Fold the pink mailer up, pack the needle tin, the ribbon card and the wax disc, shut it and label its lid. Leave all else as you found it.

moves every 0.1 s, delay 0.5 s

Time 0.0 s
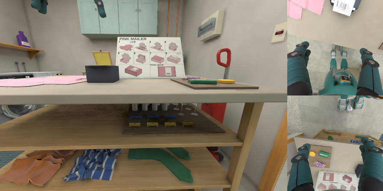C514 R541458288500600500402500479126t500425646i512574647m488574647e610413261 L456462327499600500598501521126t500575645i512426647m488426647e414418268 E487515

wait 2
B500503499
B501506499
B501508498
B501510497
B502513496
B502515496
B502517496
B503520495
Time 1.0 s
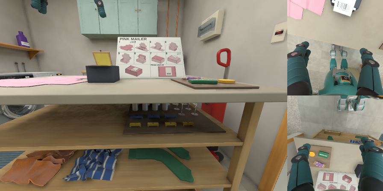C514 R541458288500600500402500479126t500425646i512574647m488574647e610413261 L456462327499600500598501521126t500575645i512426647m488426647e414418268 E487515

B503522494
B503524493
B504526493
B504528493
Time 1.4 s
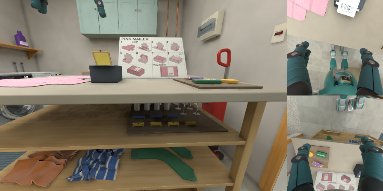C514 R541458288500600500402500479126t500425646i512574647m488574647e611413261 L456462327499600500598501521126t500575645i512426647m488426647e415418268 E487515

B504530492
B504531491
B504533491
B505534491
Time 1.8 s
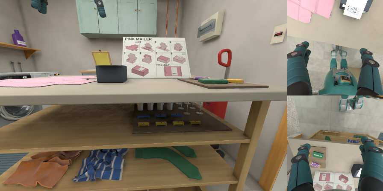C514 R541458288500600500402500479126t500425646i512574647m488574647e610413261 L456462327499600500598501521126t500575645i512426647m488426647e413418268 E487515

B505535491
B505536491
B505537490
B505538489
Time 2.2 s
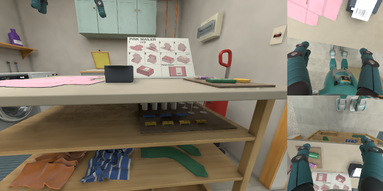C514 R541458288500600500402500479126t500425646i512574647m488574647e610413261 L456462327499600500598501521126t500575645i512426647m488426647e414418268 E487515

B505539490
B506539490
B506539490
B505539489
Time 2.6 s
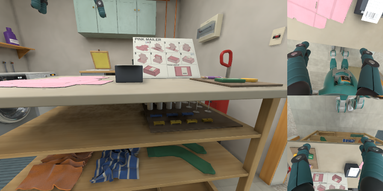C514 R541458288500600500402500479126t500425646i512574647m488574647e610413261 L456462327499600500598501521126t500575645i512426647m488426647e414418268 E487515

B505539489
B505538490
B505538490
B506538490
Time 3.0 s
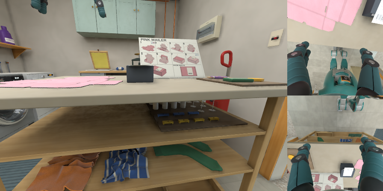C514 R541458288500600500402500479126t500425646i512574647m488574647e610413261 L456462327499600500598501521126t500575645i512426647m488426647e414418268 E487515

B506537490
B505536490
B504535491
B504533491
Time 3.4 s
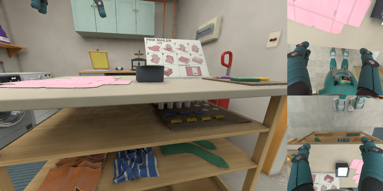C514 R541458288500600500402500479126t500425646i512574647m488574647e610413261 L456462327499600500598501521126t500575645i512426647m488426647e414418268 E487515

B504532491
B504531492
B504529493
B504527493
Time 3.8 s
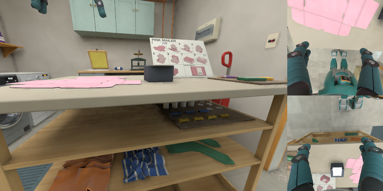C514 R541458288500600500402500479126t500425646i512574647m488574647e610413261 L456462327499600500598501521126t500575645i512426647m488426647e414418268 E487515

B504525493
B503523493
B503521494
B503519495
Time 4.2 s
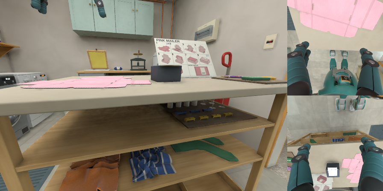C514 R541458288500600500402500479126t500425646i512574647m488574647e610413261 L456462327499600500598501521126t500575645i512426647m488426647e414418268 E487515

B502516496
B502514496
B501512497
B501509498
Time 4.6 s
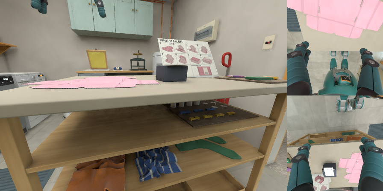C514 R541458288500600500402500479126t500425646i512574647m488574647e610413261 L456462327499600500598501521126t500575645i512426647m488426647e414418268 E487515

B501506498
B501504499
hold
hold
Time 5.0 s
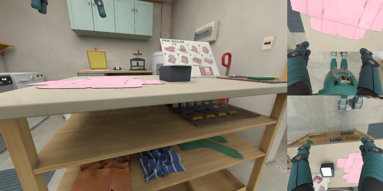C514 R541458288500600500402500479126t500425646i512574647m488574647e610413261 L456462327499600500598501521126t500575645i512426647m488426647e414418268 E487515

hold
hold
R500500501
R502498503501500501500
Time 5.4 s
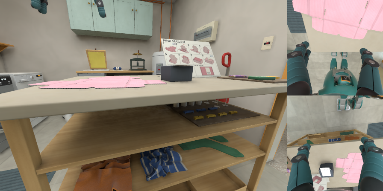C514 R541458288500600500402500479126t500425646i512574647m488574647e610413261 L456462327499600500598501521126t500575645i512426647m488426647e414418268 E487515

R504497505501500502500
R506495508501500504500e507504496
R509494511502500505500e510506495
R511493513503500505500e512508496
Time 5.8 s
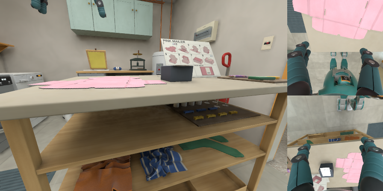C514 R541458288500600500402500479126t500425646i512574647m488574647e610413261 L456462327499600500598501521126t500575645i512426647m488426647e414418268 E487515

R513492516504500506500e513510496
R516491518504500508500e515513496
R518491520504500508500e517515497
R520492521504499509500e517517498
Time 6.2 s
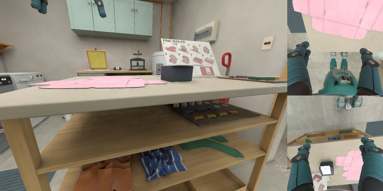C514 R544456292494600502402495478126t500425646i512574647m488574647e613415260 L456462327499600500598501521126t500575645i512426647m488426647e414418268 E487515

R522494523504498509500e517520499
R522496525504498509500e516523502
R522499527504497509500e515525505
R521502527505496510500e514527507
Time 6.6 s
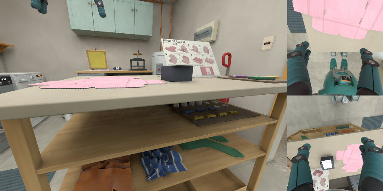C514 R550452299483598508404485478126t500425646i512574647m488574647e620421258 L456462327499600500598501521126t500575645i512426647m488426647e414418268 E487515

R520505529505495510500e512528511
R517509530504494508500e509528515
R512513531504493507500e505529519
R506516532504491507500e501528522
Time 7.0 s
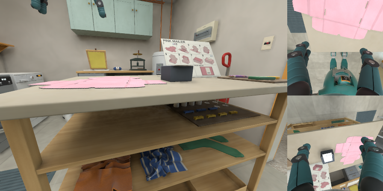C514 R560450311468594512408473473126t500425646i512574647m488574647e627431260 L456462327499600500598501521126t500575645i512426647m488426647e414418268 E487515

R500518533504490506500
R492518533504488504500e492522528
R485520532504487502500e486519533
R479520531505486501500e483515532
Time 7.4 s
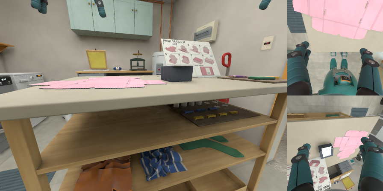C514 R567454324454588515416462462126t500425646i512574647m488574647e631444266 L456462327499600500598501521126t500575645i512426647m488426647e413418268 E487514

R473519529506485500500e480512531
R468517526506484498500e475506532
R464516523506484495500e471501532
R461513521508483494500e469496529 Le500498500
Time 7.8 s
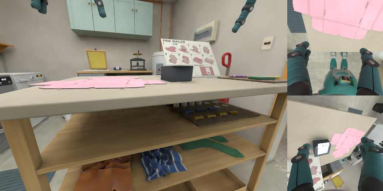C514 R563462338446584510427459445126t500425646i512574647m488574647e628454279 L456462327499600500598501521126t500575645i512426647m488426647e414418268 E487515

R460510519509483493500e467492526
R462507516509484491500e466488523
R463503513509484490500e466482519
R465500511510485489500e466480516
